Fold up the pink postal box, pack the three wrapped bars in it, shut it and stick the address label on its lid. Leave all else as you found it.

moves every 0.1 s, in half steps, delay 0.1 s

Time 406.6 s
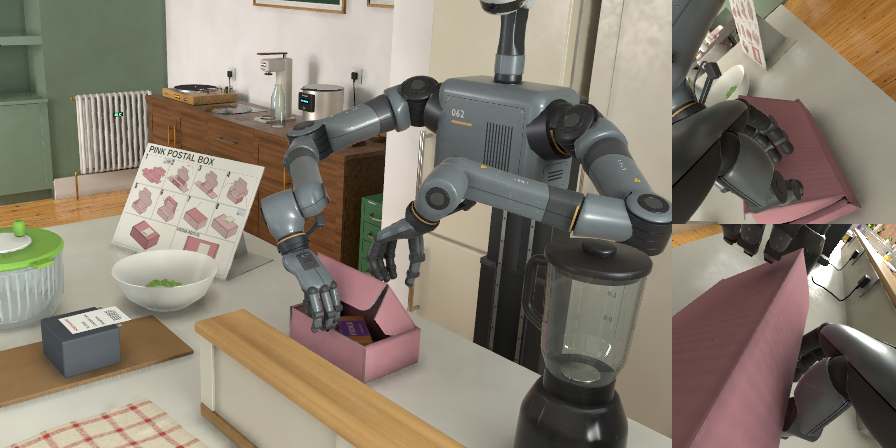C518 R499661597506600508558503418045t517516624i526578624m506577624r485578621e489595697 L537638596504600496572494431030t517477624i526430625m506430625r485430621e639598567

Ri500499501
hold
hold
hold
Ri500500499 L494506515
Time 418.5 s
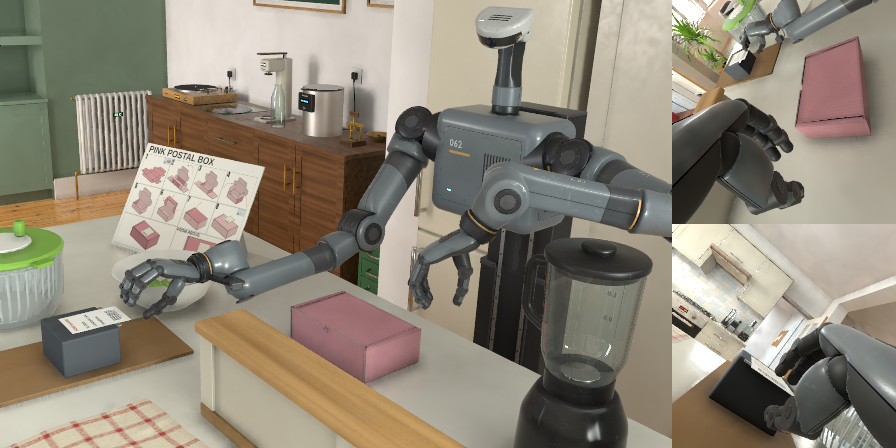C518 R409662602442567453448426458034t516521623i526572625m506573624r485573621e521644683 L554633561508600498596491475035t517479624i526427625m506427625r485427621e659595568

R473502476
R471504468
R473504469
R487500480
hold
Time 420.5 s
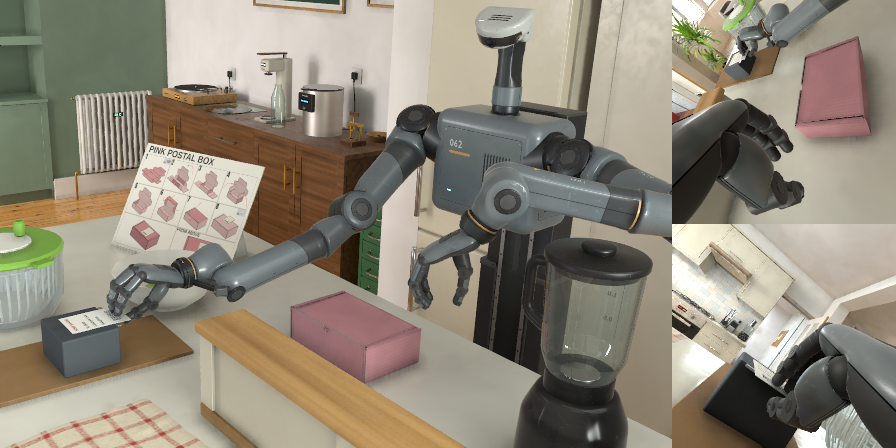C518 R402662595442567453448426458010t517532623i524558625m506559625r487555621e515629671 L554633561508600498596491475035t517479624i526427625m506427625r485427621e659595568

Rt500504500
Rt500505500i500501499
Rt500506500
hold
Rt500505500
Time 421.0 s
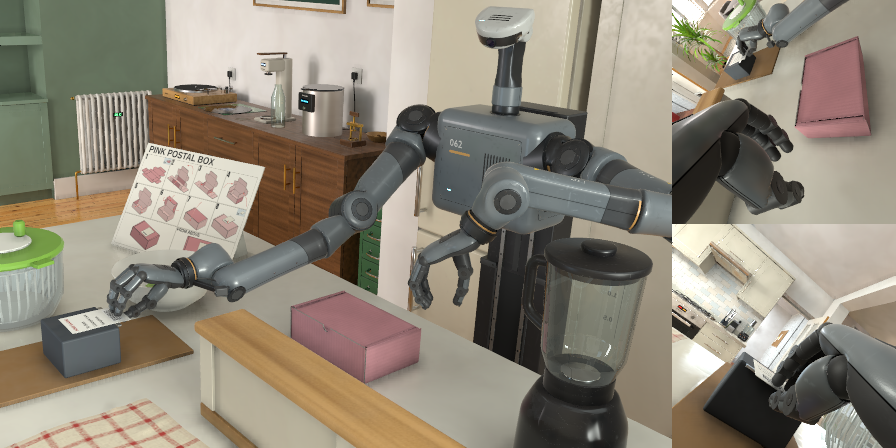C518 R402662595442567453448426458005t517538624i525559625m506561625r487556621e515629671 L554633561508600498596491475035t517479624i526427625m506427625r485427621e659595568

Rt500503498i500498499m500498499
Rt500507497i500496499m500497499
Ri500495499
Rt501508498i500494499m500496499
Rt501509497
Rt501510497i500494498r500498499
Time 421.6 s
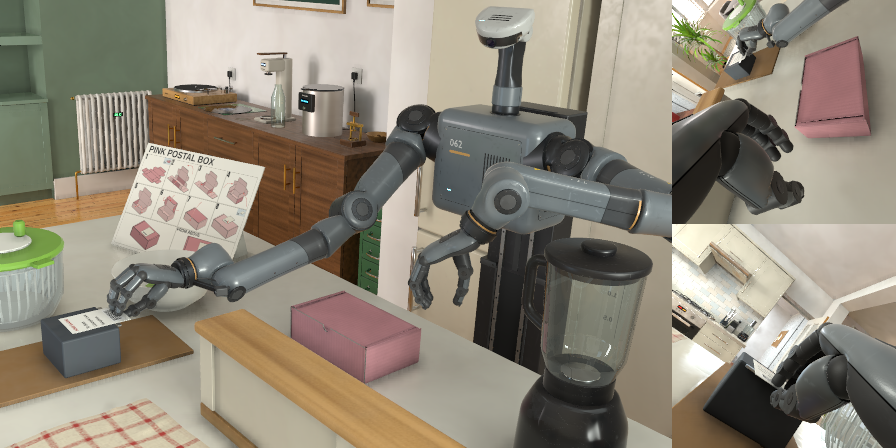C518 R402662595442567453448425458003t517539623i524557625m506560625r487556621e515629671 L554633561508600498596491475035t517479624i526427625m506427625r485427621e659595568

Rt501511496m500496498
Rt501512496i499493497m500495498
Rt502513495
Rt502513495i499492497
hold
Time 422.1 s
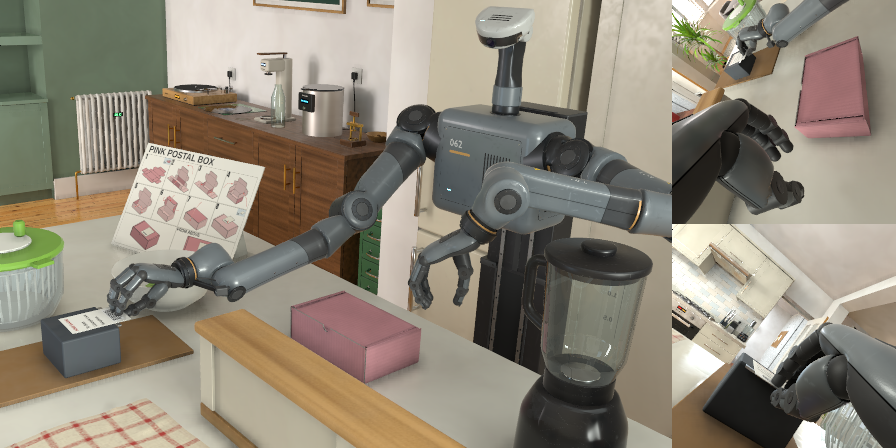C518 R402662595442566453448425458001t517540623i524557624m506560625r487556620e515629671 L554633561508600498596491475035t517479624i526427625m506427625r485427621e659595568

R498500501
R499482503
R501460506
R507448512
R513444515i499492497m500497499
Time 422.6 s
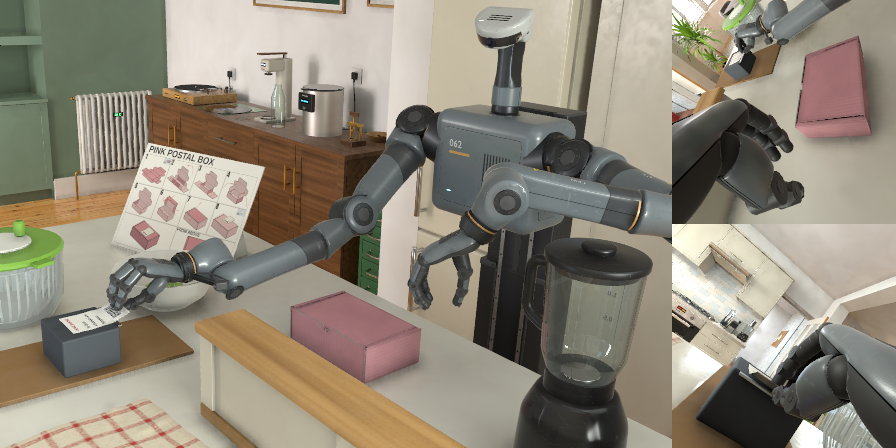C518 R402656596442567454448426458000t517544622i524556624m506558624r487555620e515635677 L554634561509600498596491475035t517479624i526427625m506427625r485427621e659595568

R519448514498500501500
R522452511
R525438511
R530420517
R527444512
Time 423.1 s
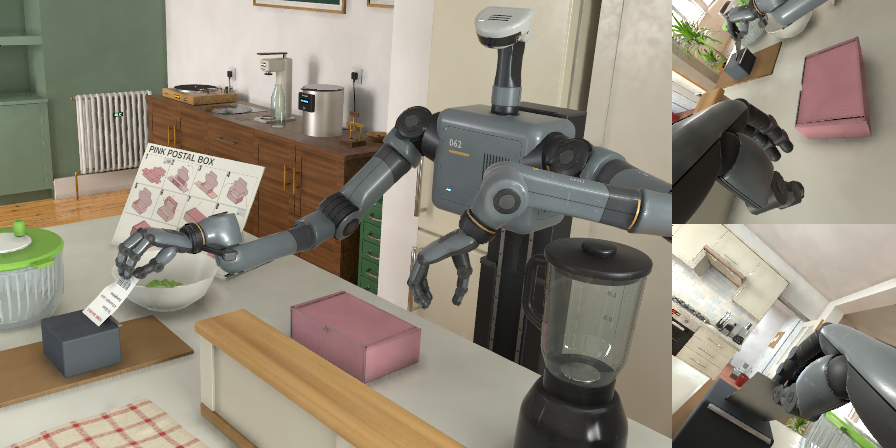C518 R407640601441567454448425459000t517544622i524556624m506558624r487554620e503638702 L553633561509600498596491475035t517479624i526427625m506427625r485427621e659595568

R514478504500498500500t501508497m500496498
R502496499500498500500
hold
hold
hold
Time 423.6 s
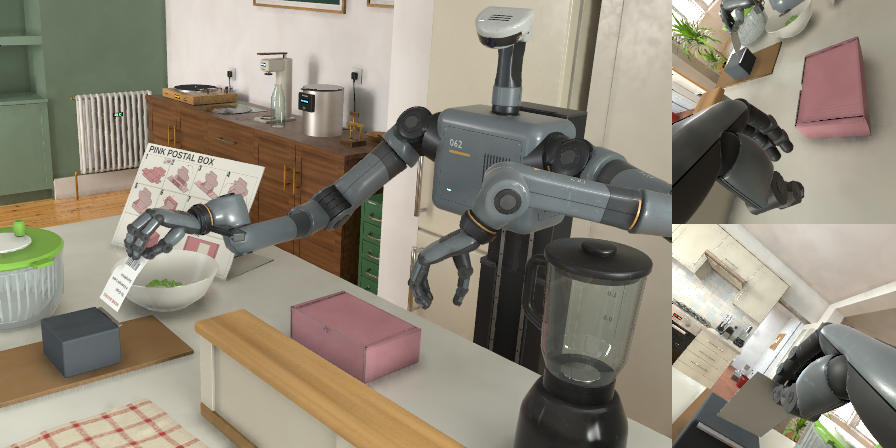C518 R410635601442567453448426458000t517544622i524556624m506558624r487554620e502637704 L554633561508600498596491475035t517479624i526427625m506427625r485427621e659595568

R501490502e498492501 L501492502e500492500
R501476502e498476501 L501476502e500478500
R500462500e498462501 L500462500e500464500
R500452500e497456502 L500452500e500458500
R501452502e497456502 L501452502e500458500
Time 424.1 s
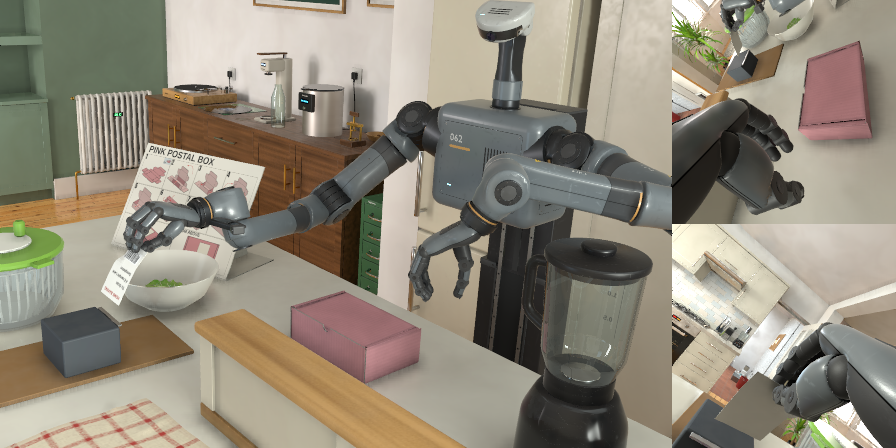C518 R410629601442567453448426458000t517544622i524556624m506558624r487554620e501630705 L554627561509600498596491475035t517479624i526427625m506427625r485427621e659588568

R501454502e498458501 L500454500e500458500
R498460501t501507498i499492497e500460500 L500458500e500458500
R498464501e500462500 L500462500e500462500
R500472500e505466497 L500472500e501466502
Re505480497 Le501478502
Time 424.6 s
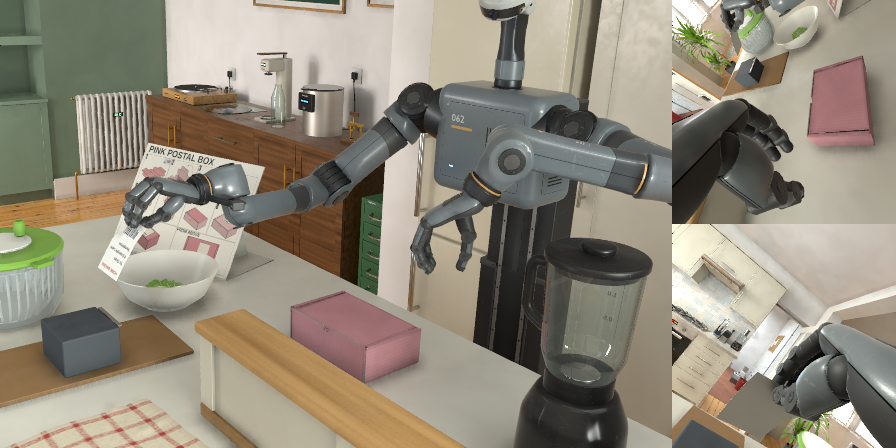C518 R410617602442567453448426458000t517544622i524555624m506558624r487554620e501619705 L554615561508600498596491475035t517479624i526427625m506427625r485427621e659577568

hold
hold
hold
hold
R533504502507488496500
